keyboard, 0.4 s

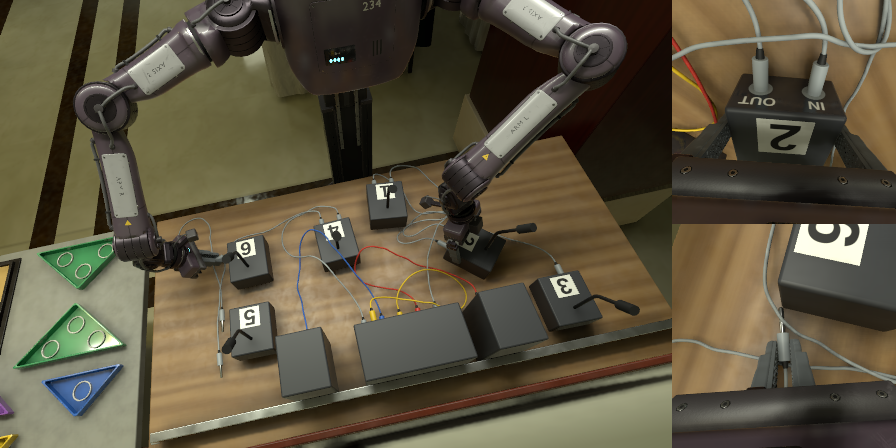R -432 960 408, 42 87 26, 52 0 -85, 13. L 261 925 416, 26 95 -18, 55 0 83, 104. Base. Camera 976, -8 88 46, 100 9 0

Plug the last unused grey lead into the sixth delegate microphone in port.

R> x13 L> d12 w11 e20 x10
